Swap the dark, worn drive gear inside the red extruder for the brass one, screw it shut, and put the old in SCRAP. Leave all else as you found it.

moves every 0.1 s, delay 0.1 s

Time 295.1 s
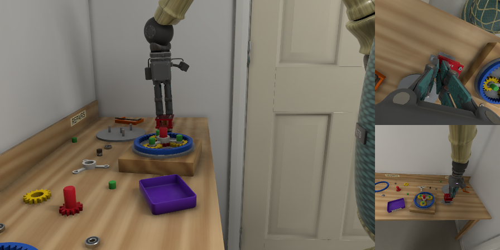C515 R482550489505600500504500400007e550407443

hold
hold
hold
hold
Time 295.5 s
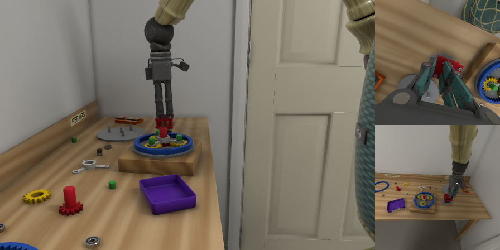C515 R482550489505600500504500400019e550407443

hold
R500497500
R500493500501499500500
R500490499501496500500
R501490497500490500500
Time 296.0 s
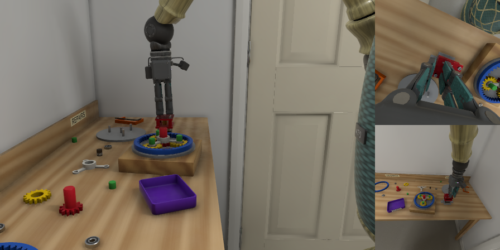C515 R482549489505600500505500400019e551406443

R503494493499473501500
R505499489499456502500
R507500486499449502500e524489537
R506500485498448502500
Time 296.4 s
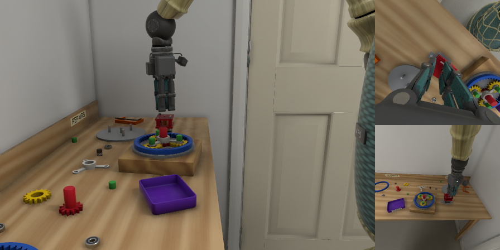C515 R483547486503600501542500409019e557403448

R506499486497447502500
R506500486497447501500e521499548
R506500486497448501500e519503549
R506500486497448501500e517507549
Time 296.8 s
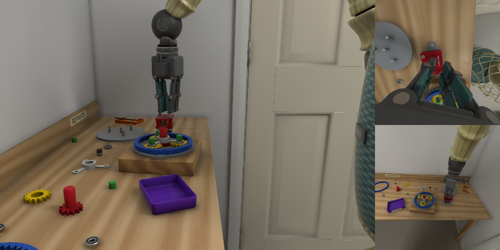C515 R486547479500600499597500475019e569401472

R506500487497449500500e514510547
R506501488498453499500e509512542
R504504492498469499500
R502507496499486499500
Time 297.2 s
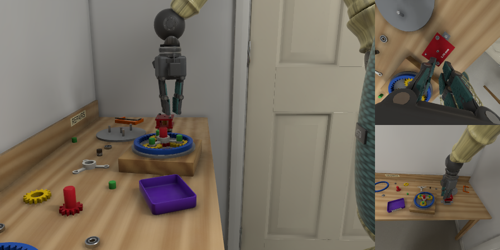C515 R488547475502600496592500539019e573404486

R501509498
R500508498
R500505499
hold
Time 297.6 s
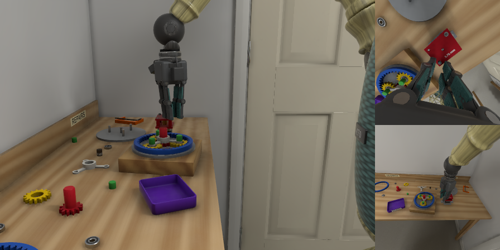C515 R489550473503600496586499550019e571407489

hold
R500500500500500500481
hold
hold
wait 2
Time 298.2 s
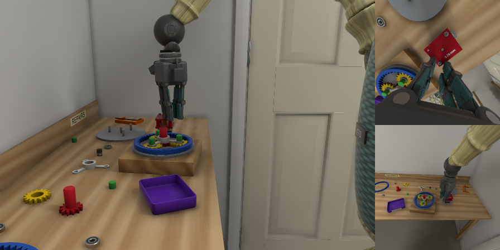C515 R489550473503600496586500550018e571407489

hold
hold
hold
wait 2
R498500499500513500500
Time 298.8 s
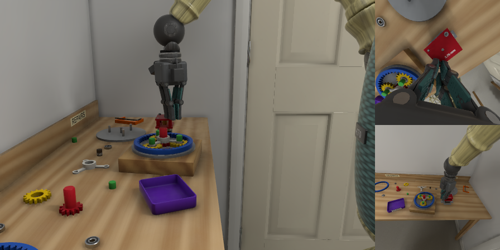C515 R489550473503600495586500550007e571407489

R497500499500526500500
R496500499500529500500
R497500500500526500500e495494479
R497500500501524500500
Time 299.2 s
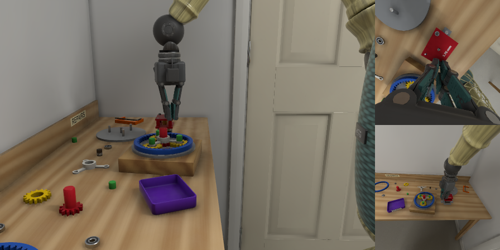C515 R488550473502600494598500519007e569405483

R497500500501523500500e496496481
R497500500501522500500
R498500501500519500500
R499500500500512500500
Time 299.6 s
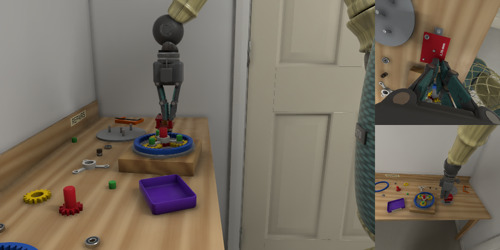C515 R486550473499600494599500484007e567403473

hold
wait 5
R501501499
hold
hold
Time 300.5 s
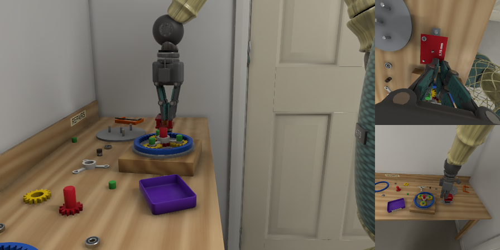C515 R486550473499600495598500480007e566402472

R500500500
hold
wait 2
R500500500500500500512
hold
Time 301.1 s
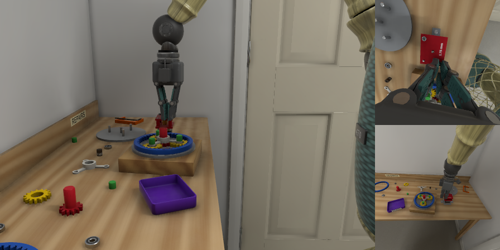C515 R486550473499600495598500480007e566402472

hold
hold
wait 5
R499500499
hold
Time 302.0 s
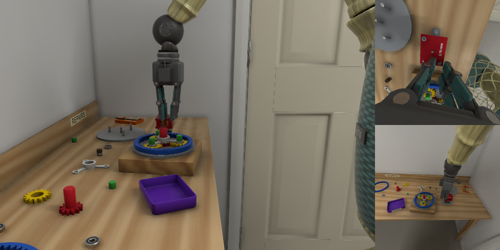C515 R486550473499600495598500480019e566402472

hold
hold
R500493500503500500509
R498487499505499499500
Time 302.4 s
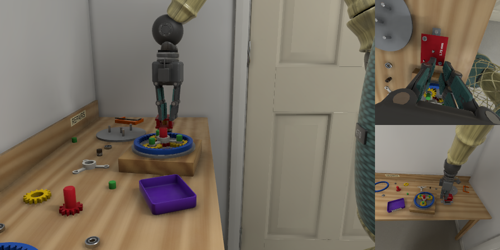C515 R486550473499600495598500480019e566402472

R485488491504496499500
R469495484502493500500
R458500480500491500500
R454501477500490500500e472517497
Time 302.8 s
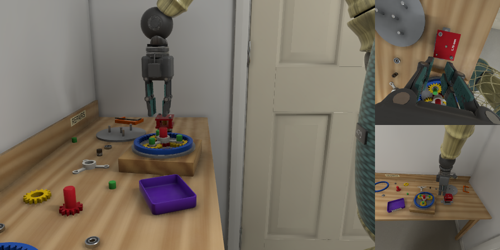C515 R477546469500600500599500487028e563402464

R454499476500490500500e471518497
R454499477500490501500e472518495
R454500478500490501500e472519495
R455502478500490501500
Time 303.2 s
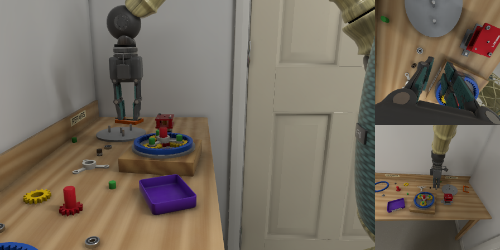C515 R455546458501600500600499504028e547412462

R460508480500491501500
R467517483500493501500
R481524490500496500500
R494526497
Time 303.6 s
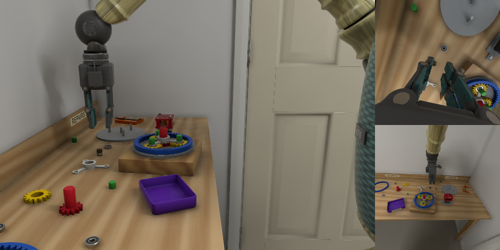C515 R441551451501600500599499514028e538419459

R500521501
R501514500499500501500
R501507500
R501502500
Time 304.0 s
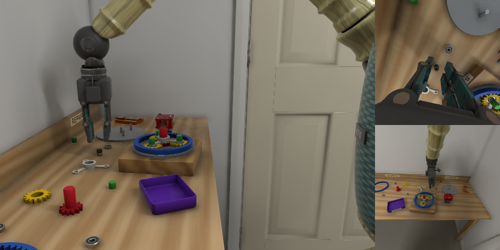C515 R440559450500600500599500515028e533424459

hold
hold
R500506500
R499511500
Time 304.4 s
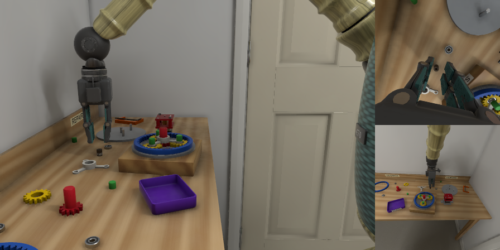C515 R441560451500600499599500515028e533424459

R499514500
R499512500e495506501
R500510499e496505502
R501508499e497504501
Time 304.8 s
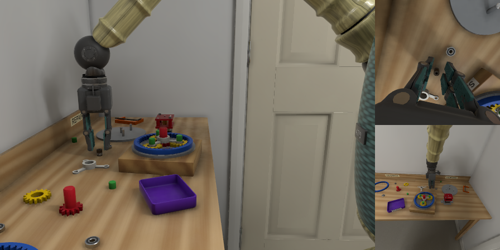C515 R440565451500600500599500515028e530427459

Re498502500
R500501500
hold
hold
R500500500501500500472
